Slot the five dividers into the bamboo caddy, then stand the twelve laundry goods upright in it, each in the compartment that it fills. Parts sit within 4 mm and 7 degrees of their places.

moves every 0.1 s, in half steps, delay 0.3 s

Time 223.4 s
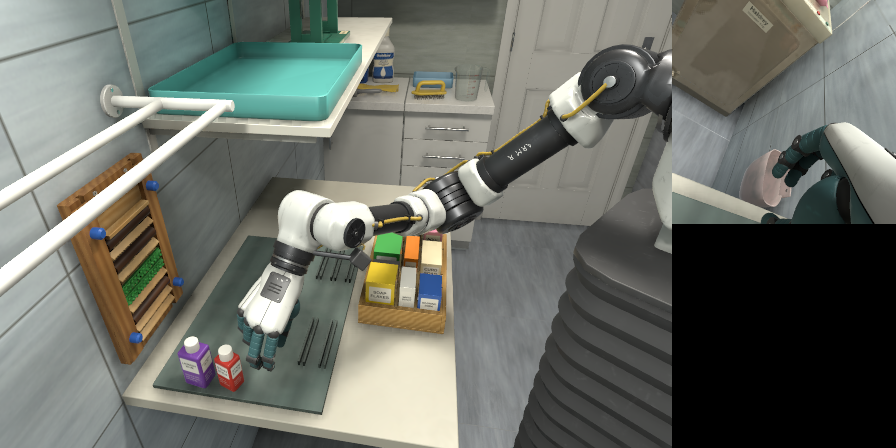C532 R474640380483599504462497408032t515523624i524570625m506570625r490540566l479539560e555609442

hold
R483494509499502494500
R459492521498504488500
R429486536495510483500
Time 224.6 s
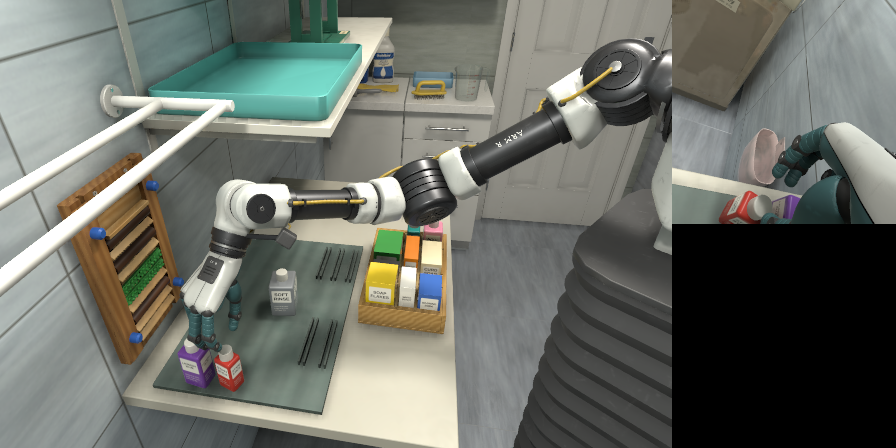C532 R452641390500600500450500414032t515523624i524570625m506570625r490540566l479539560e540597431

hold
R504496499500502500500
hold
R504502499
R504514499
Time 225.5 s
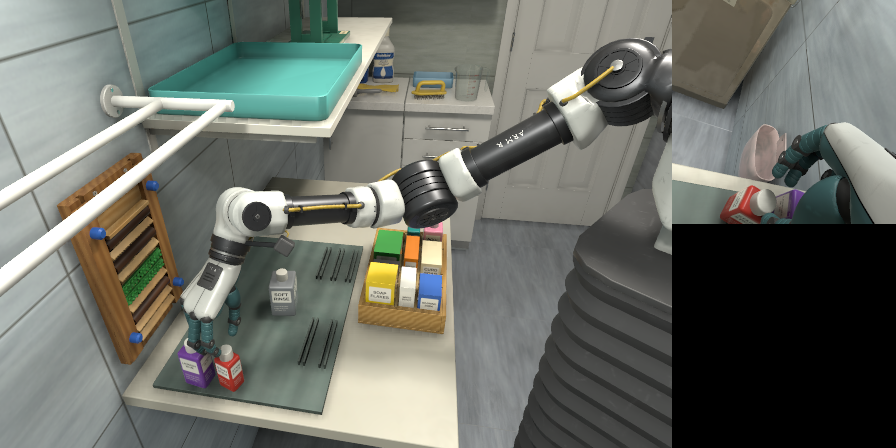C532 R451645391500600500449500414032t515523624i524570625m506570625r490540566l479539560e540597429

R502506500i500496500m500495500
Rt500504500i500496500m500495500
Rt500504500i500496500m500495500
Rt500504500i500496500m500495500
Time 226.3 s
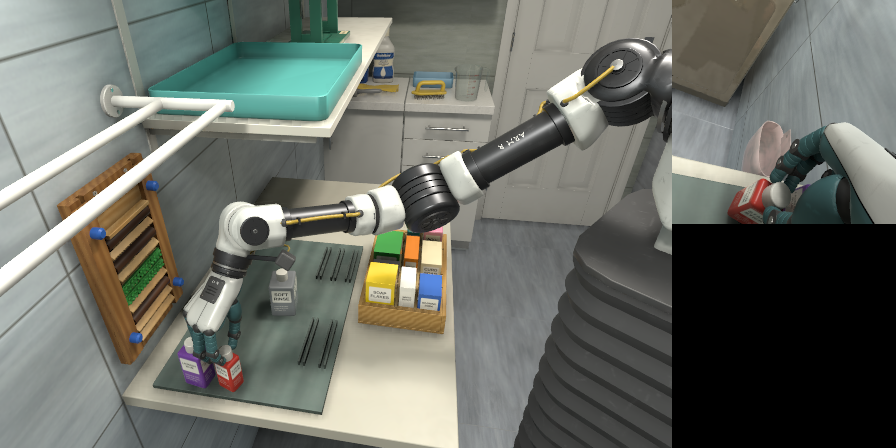C532 R451651391500600500449500414019t515529625i524564625m506563626r490540566l479539560e540598427

Rl501500497
R504494501t501512497r500500497
R507494503i499495499r500500497l501501498
Rr500500497l500500498
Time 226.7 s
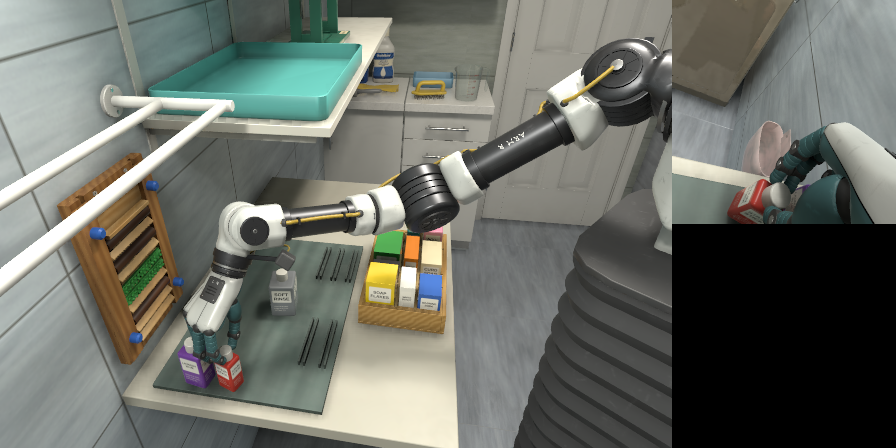C532 R451651391500600500449500414017t515530624i523563625m506562625r490540565l479539559e540598427

Rm500493497r500500497l500500498
Rt501512496i499494498r500500497l500500498
hold
R502492500t501513496r500501497l500501498
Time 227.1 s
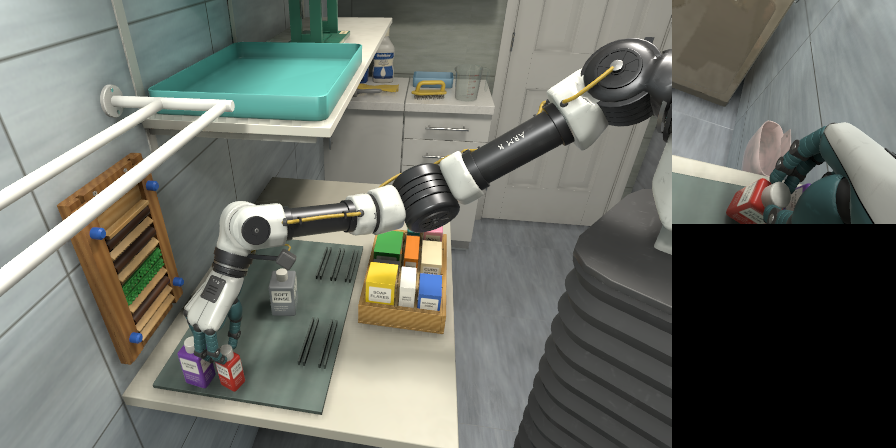C532 R451651391500600500449500414017t515531624i523563625m506562625r490540561l479540555e540598427

R504482499l500501498
R504466499
R512444498500502500500r499501499l500501499
R521426494500504502500
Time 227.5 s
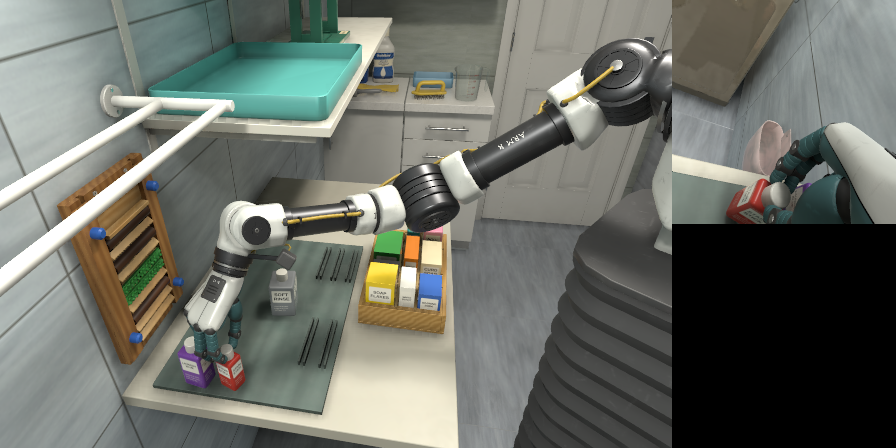C532 R451651391500600500449500414017t516530624i523562625m507562625r491540559l479540553e540598427

R543422489500510502500t501515496i499494498m499492497r499501499l500501499
R562428483499516504500t501517495i499493498m499491497r500502499
R578436479499522504500
R591440472499524506500
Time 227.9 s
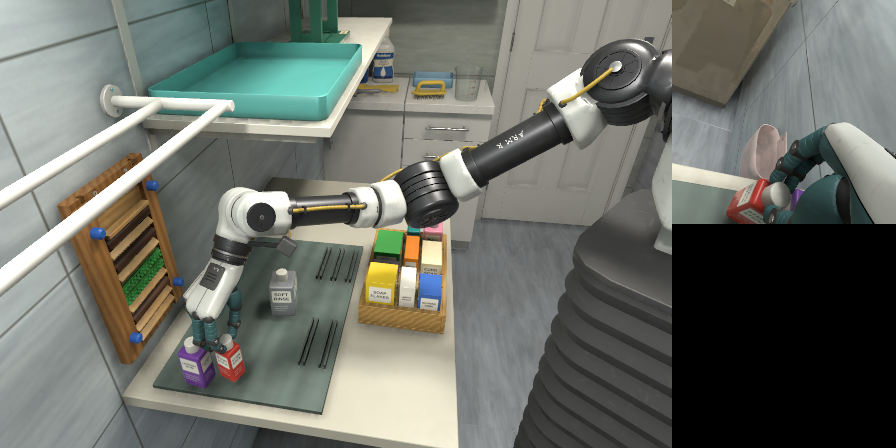C532 R453642391500600500448500415017t516530624i523562625m507562625r490541557l478542551e541598432

R600440469499526508500m500491496
R602442470498526513500
R597444475498524514500
R580452480498518514500
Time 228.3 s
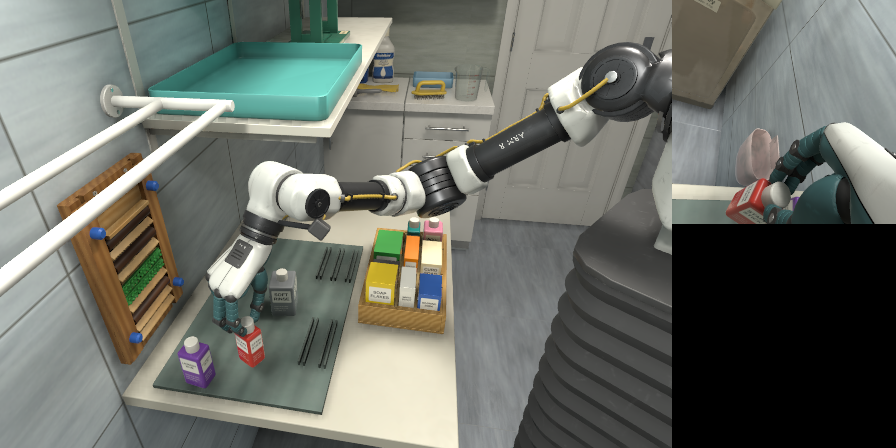C532 R466630387496600500437498422016t516531624i523563625m506561625r490543556l478542551e549602445

R555466487500512510500
R527480493501506506500
R510492496
R502496498
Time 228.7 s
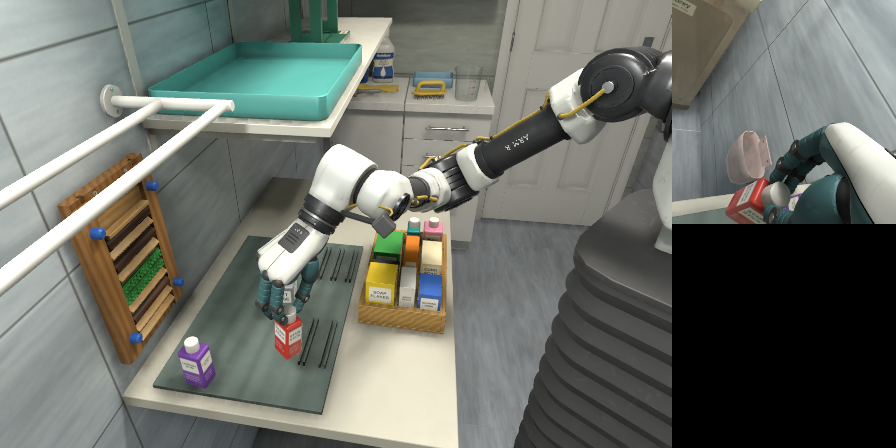C532 R483620383487599501426491433016t516531624i523563625m506561625r490543556l478542551e557605454

hold
hold
hold
hold
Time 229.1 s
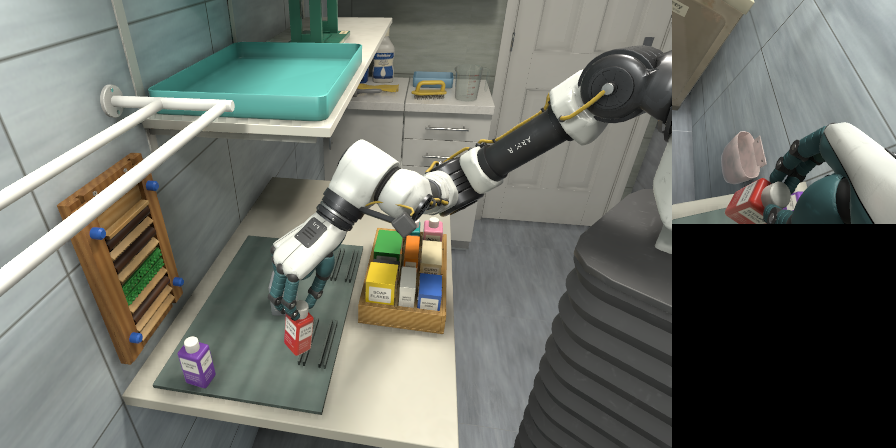C532 R487618382484599501425489435016t516531624i523563625m506561625r490543556l478542551e558607453

R501498496
R501500494
hold
hold
hold
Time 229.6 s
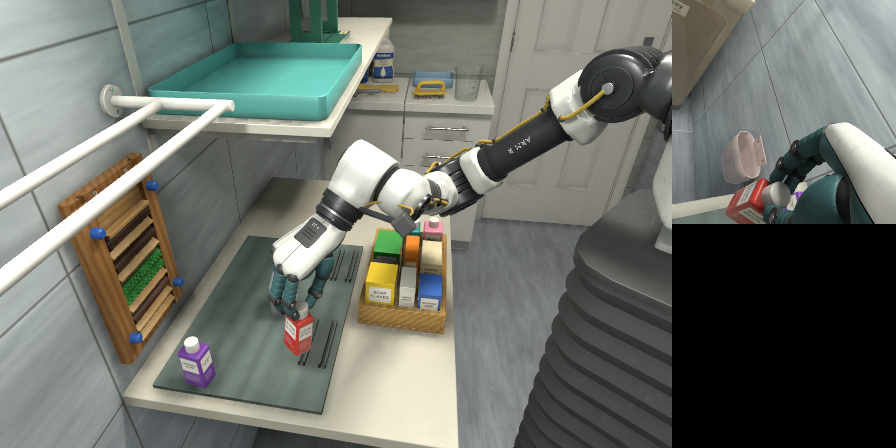C532 R487618382484599501425489435016t516531624i523563625m506561625r490543556l478542551e558607453

hold
B501501494
B502504484
R502496498t500516495 B504507471
B506509460
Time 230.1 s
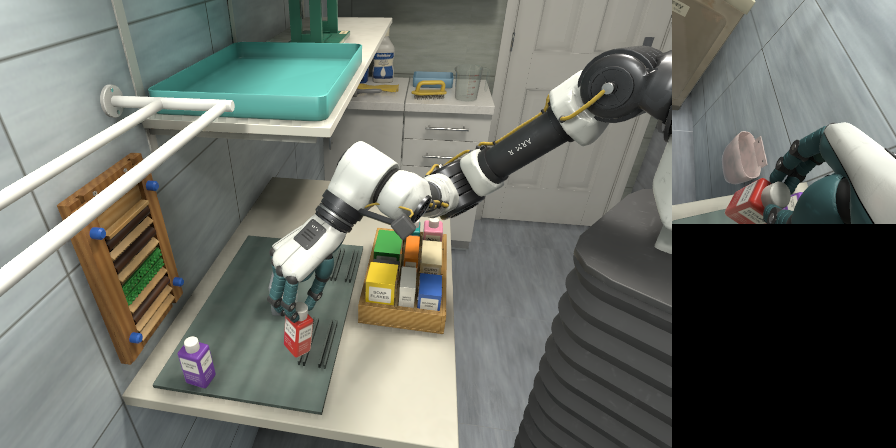C532 R486618382485599501425489435016t516531624i523563625m506561625r490543556l478542551e558607452

B507511450
B509514440
B510516432
B511517426
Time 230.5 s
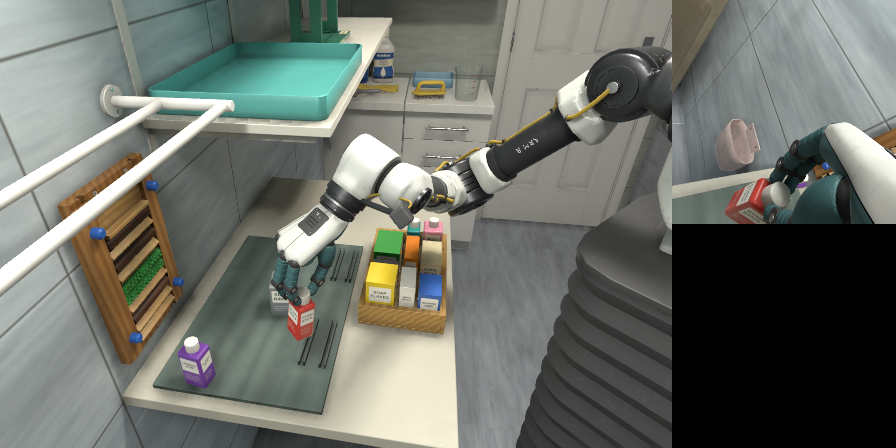C532 R487618392485599503419489442016t516531624i523562625m506561625r490543556l478542551e564608455

B511517422
B512518418
B513519416
B513519419
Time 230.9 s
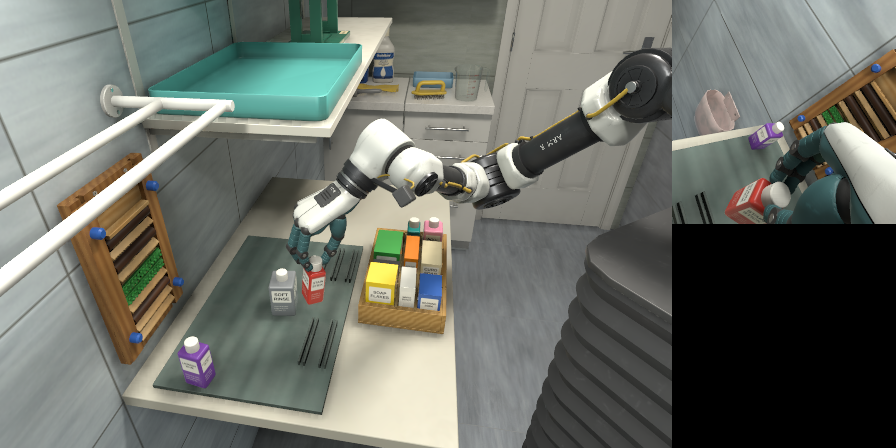C532 R492618414486599506409489459016t515531624i523562625m506561625r490543556l478542551e579607460

B512518421
B511516426
B510515432
B509514439
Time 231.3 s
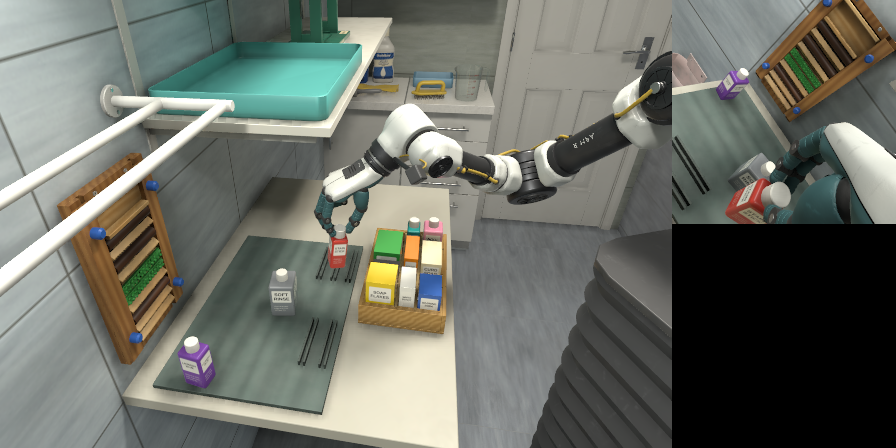C532 R503618438487599509402489482016t515531624i523562625m506561625r490543556l478542551e599607463

B507512448
B506509459
B504507469
Rm499490495 B503504482
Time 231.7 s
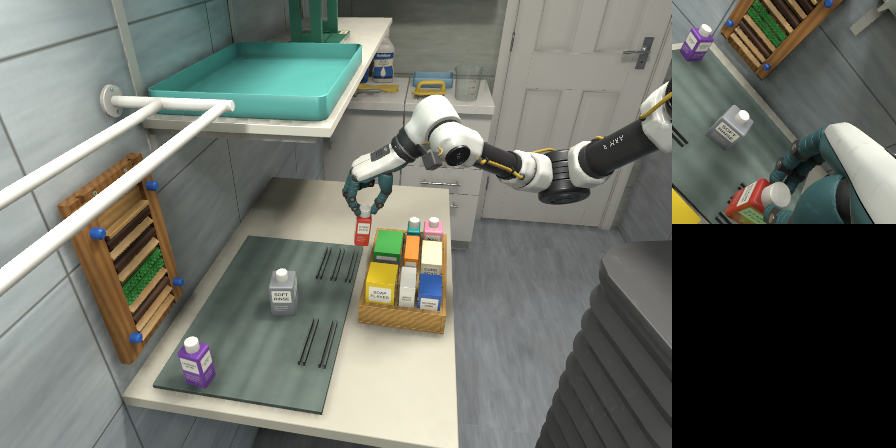C532 R516618455489599511401489500016t515531624i523562625m506561625r490543556l478542551e616607462

hold
hold
hold
hold
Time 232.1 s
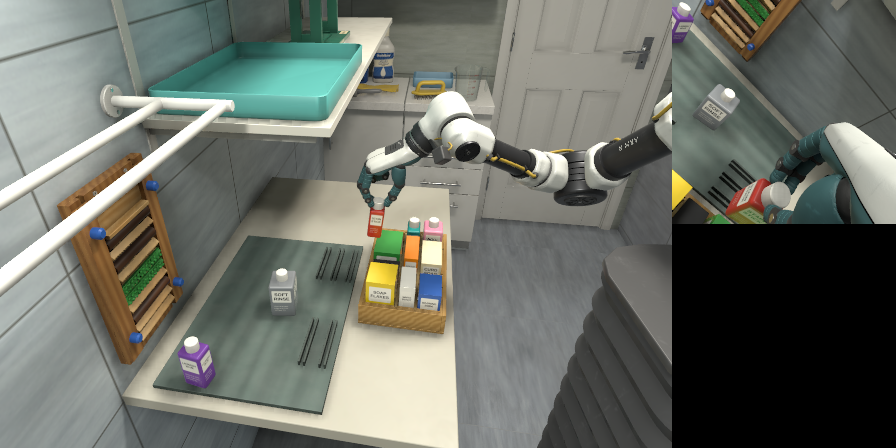C532 R523618462490599512401489508016t515531624i523562625m506561625r490543556l478542551e623607460

hold
R514500483502504501500
R532506471502508501500
R556512454502512501500
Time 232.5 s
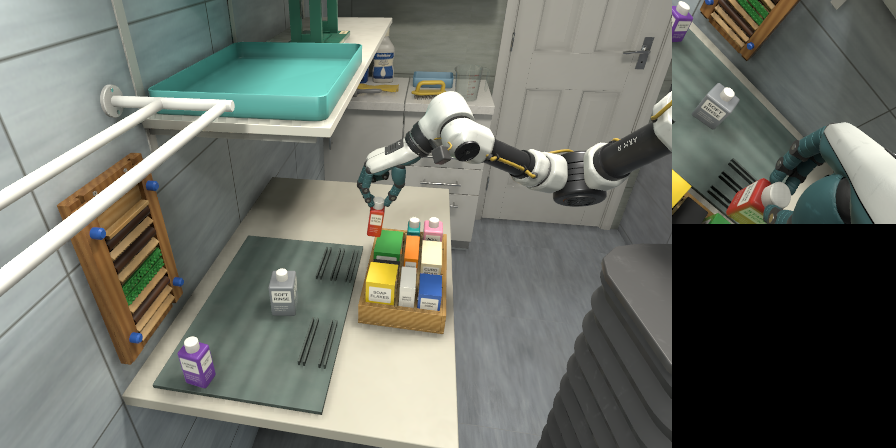C532 R522618462490599512401489508016t515531624i523562625m506561625r490543556l478542551e623607460

R572512445502514501500
R575520445502514501500
R568526452500512500500t499516495m500491496
R544534468
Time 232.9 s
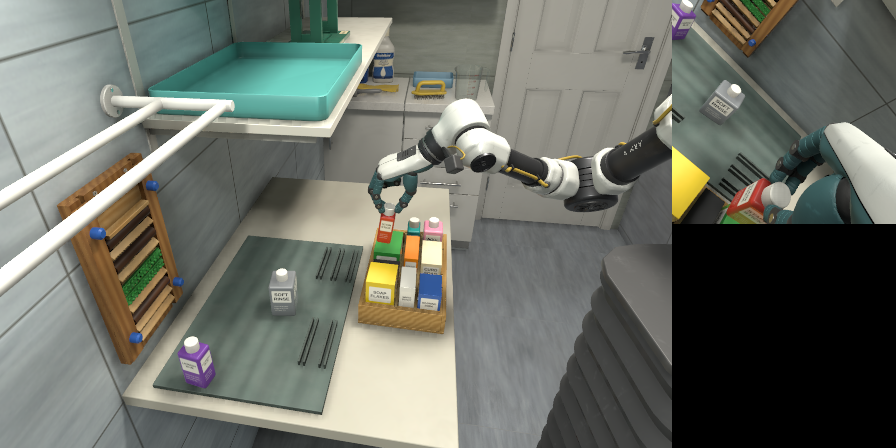C532 R530620456490599514402488513016t515531624i523562625m506561625r490543556l478542551e628610458

R523534482500504500500
R506524492
hold
hold
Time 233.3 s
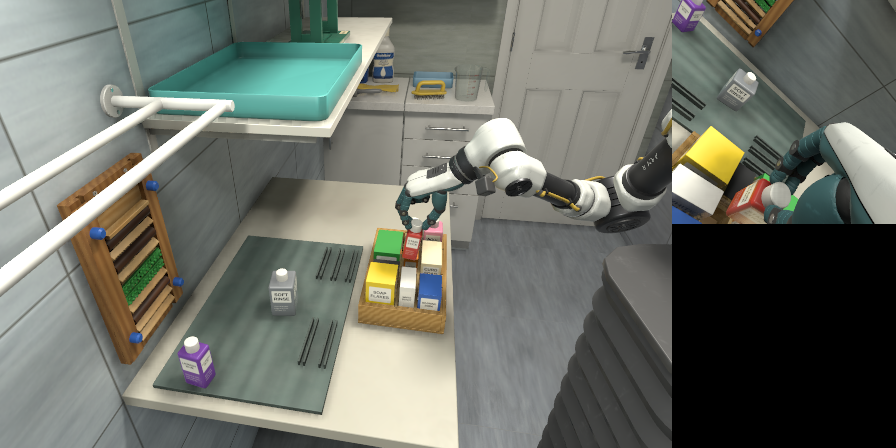C532 R541625449490599514403488520016t515531624i523562625m506561625r490543556l478542551e639616449

hold
R498514496500498500500
R497532498502496501500
R498546496
R498544496
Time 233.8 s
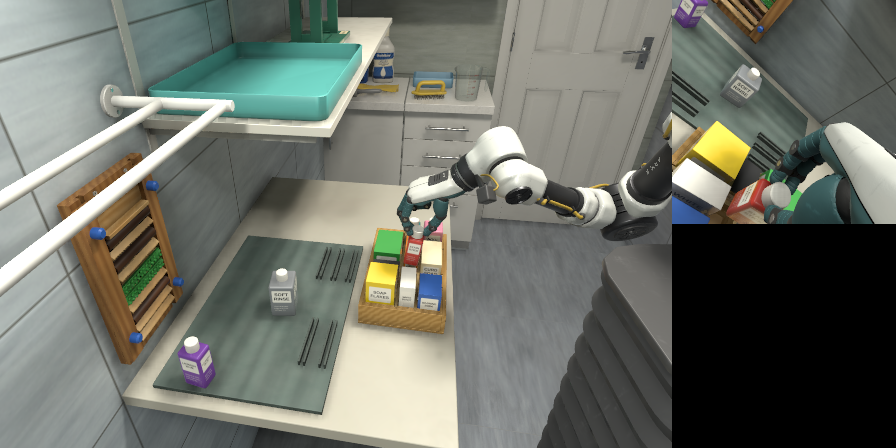C532 R542628448490598514403487521016t515531624i523562625m506561625r490543556l478542551e641618446

R498534496
R500520497
R500510497
R500506497
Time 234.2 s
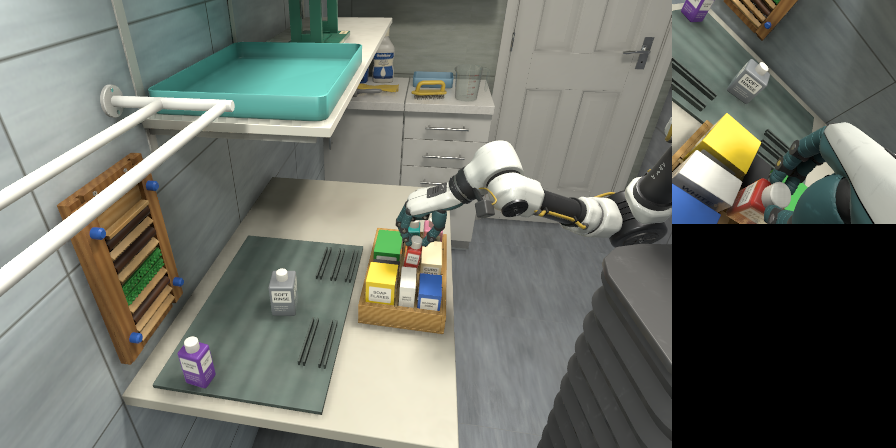C532 R541635448490598515403487519016t515531624i523562625m506561625r490543556l478542551e644621441

R499504494
R502502494
R503500492
R502502494497500498500
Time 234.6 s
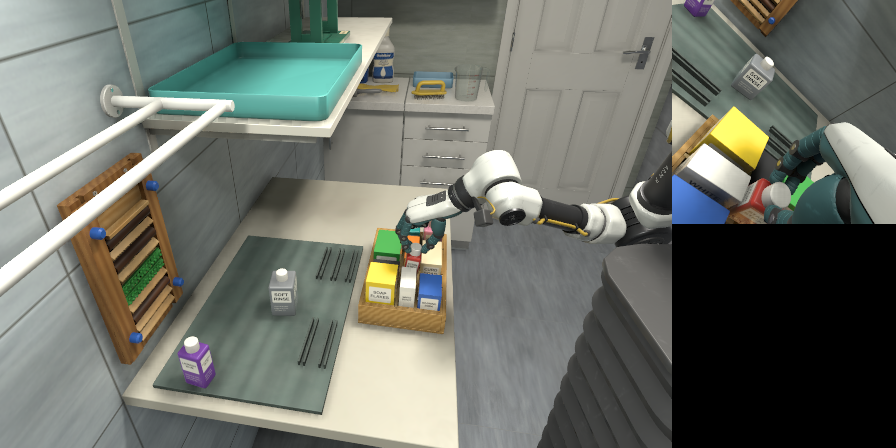C532 R541639448489598515403487519016t515531624i523562625m506561625r490543556l478542551e645622439

R494504501490500493500
R490506510485500490500
R490504510489500492500
hold
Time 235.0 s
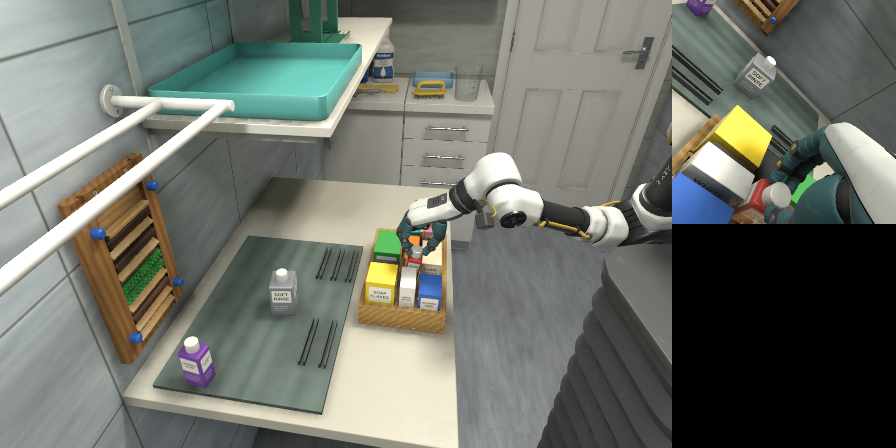C532 R542640447490598514403487519016t515531624i523562625m506561625r490543556l478542551e646622438

hold
hold
R496506502493500495500
R492518511489500492500
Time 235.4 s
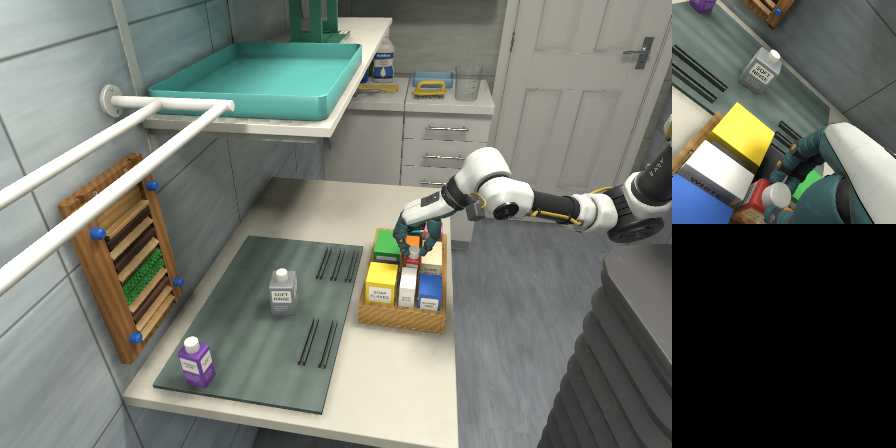C532 R541641449495600507402493520016t515531624i523562625m506561625r490543556l478542551e644619445

R492532511490500493500
R495536507
R498532499
R500522497500500500500t500512497i500495499m500493497
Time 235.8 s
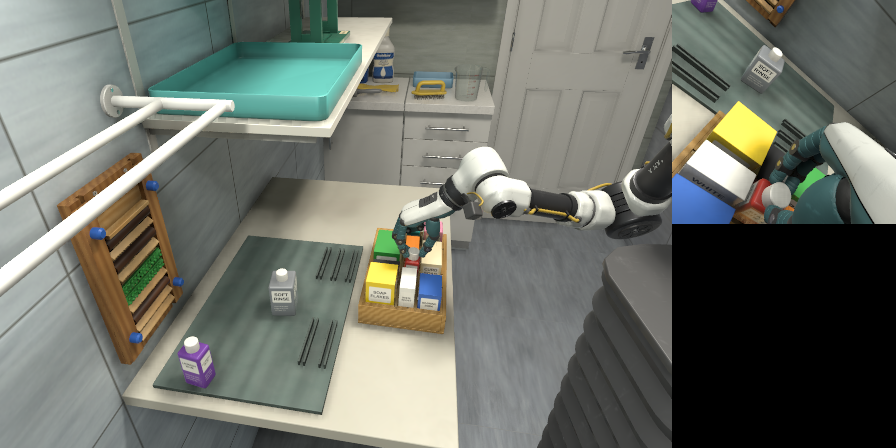C532 R540643450497600504402496520016t515531624i523562625m506561625r490543556l478542551e643617448

R499512494t500504499i500498499m500497499
R500506497t500499500i500501500m500501500
Rt500497500i499504500m500503500
Rt500496500i500505500m500505500
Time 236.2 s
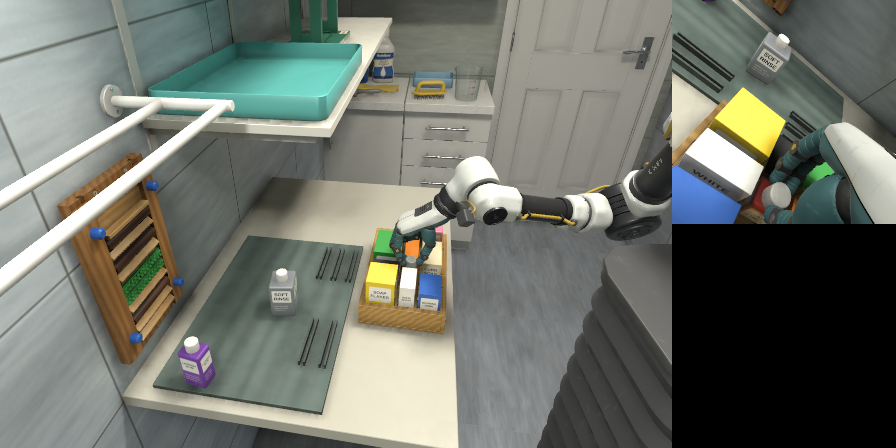C532 R540649451498600501402498520016t515531624i524562625m506561625r490543556l478542551e643618445

Rt500496500i500505500m500507500r500498504l500498503
Rm500505500r500499504l500499503
Rm500502500r500498507l501498506
R498488499l500499504
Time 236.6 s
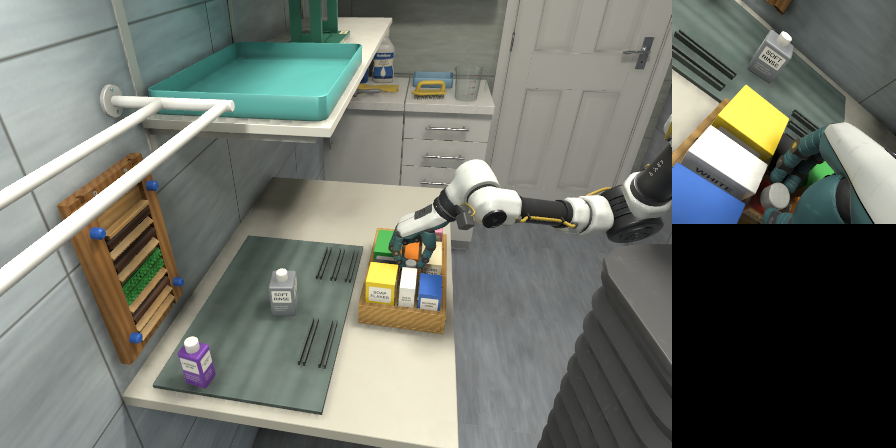C532 R540651451498600501402498520023t515527624i523566625m506564625r490543556l478542551e643619445

R498468499r500500504l500500503
R494446498t501499500i500502500m500502500r500500502l500500502
R488434496r500500502
R469442495498504499500t500499500i500501500
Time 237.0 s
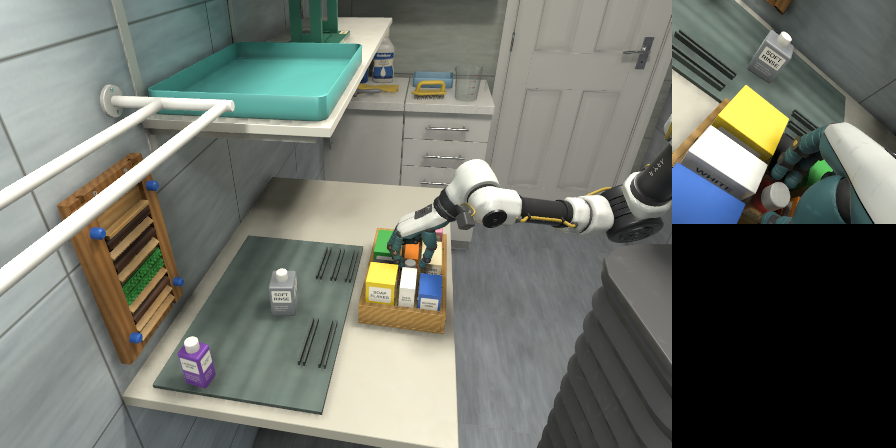C532 R540650451498600501402498520029t514525624i524569625m506569625r490541563l478540556e643619445

R446462494498508496500r500500502l501500501
R416484491498512496500
R391500485498514496500
R377506478498516499500l500499501
